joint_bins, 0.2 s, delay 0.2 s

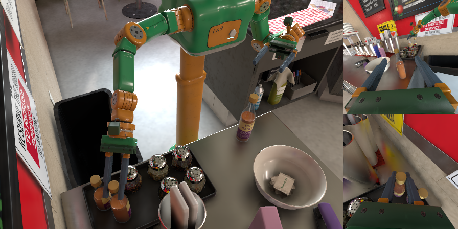R joints -59 120 22 56 -86 17 39, 514 -549 153, 70 -43 -57, -53 -85 -1, 25. L joints -8 21 19 142 -86 70 -45, 321 56 213, 46 -89 -7, -89 -45 -12, 80. Torso joints 883. Camera 851 -549 760, -62 29 -73, 43 90 -1

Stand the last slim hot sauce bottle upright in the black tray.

132 129 123 131 121 127 136 179 127 128 129 129 129 128 127 255 128
